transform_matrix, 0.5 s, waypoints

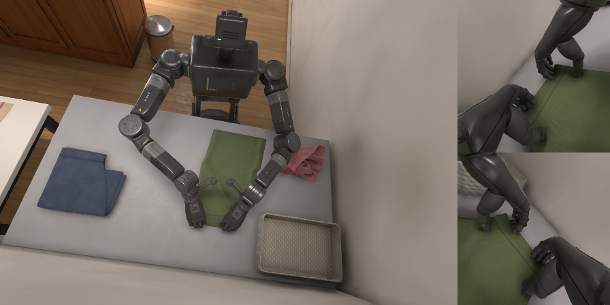R 661 -68 19, 0 8 -100, 96 29 2, 50, tips 15 14 124, 21 79 125, 4 79 125, -13 80 121, -28 82 109. L 673 51 19, -2 -7 -100, -84 54 -2, 50, tips 15 -14 124, 21 -79 125, 4 -79 125, -13 -80 122, -27 -82 109. Base. Camera 770 -68 1039, -37 11 -92, -1 99 12
right matrix: -0.292 0.956 -0.002 0.661 0.953 0.292 0.076 -0.068 0.073 0.021 -0.997 0.019; gripper: 0.050; thumb: 0.015 0.014 0.124; index: 0.021 0.079 0.125; middle: 0.004 0.079 0.125; ring: -0.013 0.080 0.121; little: -0.028 0.082 0.109
left matrix: -0.545 -0.838 -0.015 0.673 -0.836 0.545 -0.068 0.051 0.066 -0.024 -0.998 0.019; gripper: 0.050; thumb: 0.015 -0.014 0.124; index: 0.021 -0.079 0.125; middle: 0.004 -0.079 0.125; ring: -0.013 -0.080 0.122; little: -0.027 -0.082 0.109
base: 0.000 0.000 0.000

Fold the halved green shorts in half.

right matrix: -0.292 0.957 -0.004 0.661 0.954 0.291 0.075 -0.068 0.073 0.018 -0.997 0.017; gripper: 0.028; thumb: 0.015 0.019 0.124; index: 0.021 0.073 0.125; middle: 0.004 0.073 0.125; ring: -0.013 0.074 0.121; little: -0.028 0.075 0.109
left matrix: -0.545 -0.838 -0.018 0.673 -0.836 0.545 -0.068 0.051 0.067 -0.022 -0.998 0.017; gripper: 0.029; thumb: 0.015 -0.019 0.124; index: 0.021 -0.073 0.125; middle: 0.004 -0.073 0.125; ring: -0.013 -0.074 0.122; little: -0.027 -0.075 0.109
base: 0.000 0.000 -0.001
